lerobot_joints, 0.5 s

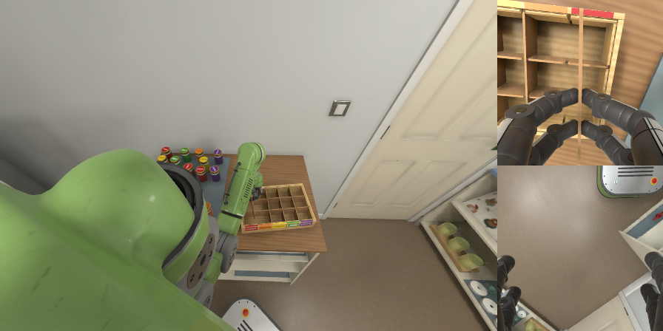R joints 30 -36 90 64 105 164 -15, 379 -370 1065, 0 0 -100, 0 100 0, 126, tips 18 -74 147, 18 74 147, -18 74 147, -18 -74 147. L joints 23 -19 60 75 111 157 51, 427 344 999, 0 1 -100, -78 62 1, 0, tips 19 6 146, 18 -7 146, -18 -7 146, -18 6 145. Torso joints 824. Base. Head 42 47. Camera 92 53 1670, 51 46 -73, 67 -74 0
{"right_j1.pos": 30.1, "right_j2.pos": -36.2, "right_j3.pos": 90.5, "right_j4.pos": 63.9, "right_j5.pos": 105.3, "right_j6.pos": 164.4, "right_j7.pos": -14.8, "right_grip.pos": 100, "right_thumb_x.pos": 18.4, "right_thumb_y.pos": -73.8, "right_thumb_z.pos": 146.7, "right_index_x.pos": 18.4, "right_index_y.pos": 73.6, "right_index_z.pos": 146.7, "right_middle_x.pos": -18.4, "right_middle_y.pos": 73.6, "right_middle_z.pos": 146.7, "right_ring_x.pos": -18.4, "right_ring_y.pos": -73.6, "right_ring_z.pos": 146.7, "left_j1.pos": 22.6, "left_j2.pos": -18.5, "left_j3.pos": 59.8, "left_j4.pos": 75.1, "left_j5.pos": 111.4, "left_j6.pos": 157.1, "left_j7.pos": 50.5, "left_grip.pos": 0, "left_thumb_x.pos": 18.7, "left_thumb_y.pos": 5.8, "left_thumb_z.pos": 145.7, "left_index_x.pos": 18.4, "left_index_y.pos": -6.9, "left_index_z.pos": 145.8, "left_middle_x.pos": -18.4, "left_middle_y.pos": -6.5, "left_middle_z.pos": 145.7, "left_ring_x.pos": -18.4, "left_ring_y.pos": 6.2, "left_ring_z.pos": 145.3, "t1.pos": 823.5, "forward.pos": 0.0, "left.pos": 0.0, "turn_left.pos": 0.0, "pan.pos": 42.0, "tilt.pos": 47.1}

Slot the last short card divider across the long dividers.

{"right_j1.pos": 30.2, "right_j2.pos": -36.3, "right_j3.pos": 90.5, "right_j4.pos": 63.9, "right_j5.pos": 105.3, "right_j6.pos": 164.4, "right_j7.pos": -14.9, "right_grip.pos": 100, "right_thumb_x.pos": 18.5, "right_thumb_y.pos": -73.8, "right_thumb_z.pos": 146.7, "right_index_x.pos": 18.4, "right_index_y.pos": 73.6, "right_index_z.pos": 146.7, "right_middle_x.pos": -18.4, "right_middle_y.pos": 73.6, "right_middle_z.pos": 146.7, "right_ring_x.pos": -18.4, "right_ring_y.pos": -73.6, "right_ring_z.pos": 146.7, "left_j1.pos": 19.5, "left_j2.pos": -17.5, "left_j3.pos": 58.8, "left_j4.pos": 75.1, "left_j5.pos": 112.3, "left_j6.pos": 156.7, "left_j7.pos": 50.1, "left_grip.pos": 0, "left_thumb_x.pos": 18.7, "left_thumb_y.pos": -13.9, "left_thumb_z.pos": 134.4, "left_index_x.pos": 18.4, "left_index_y.pos": 22.8, "left_index_z.pos": 126.9, "left_middle_x.pos": -18.4, "left_middle_y.pos": 23.2, "left_middle_z.pos": 127.1, "left_ring_x.pos": -18.4, "left_ring_y.pos": -21.4, "left_ring_z.pos": 127.8, "t1.pos": 823.5, "forward.pos": -0.1, "left.pos": 0.1, "turn_left.pos": 0.0, "pan.pos": 41.8, "tilt.pos": 47.1}
